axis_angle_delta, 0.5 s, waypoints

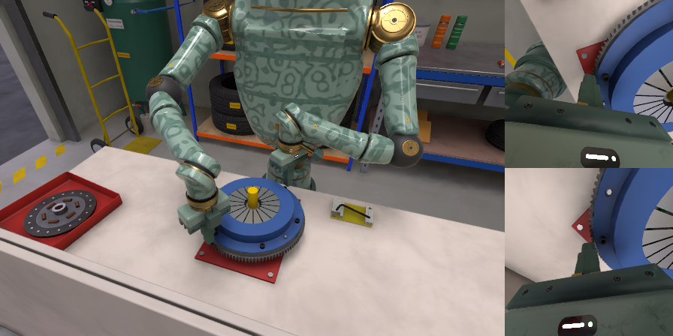R 531 -87 85, 1 0 -100, -87 50 -1, 0. L 257 47 84, 0 1 -100, 85 -52 -1, 0. Base. Camera 922 168 642, -75 -27 -60, -33 94 -1

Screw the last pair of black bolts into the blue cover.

right position: -2.1 -0.7 -0.1; rotation: 0.00 0.05 1.00 0.5; gripper: 0.0
left position: 2.2 1.0 0.0; rotation: 0.00 0.05 1.00 0.5
base: 0.0 0.0 0.0
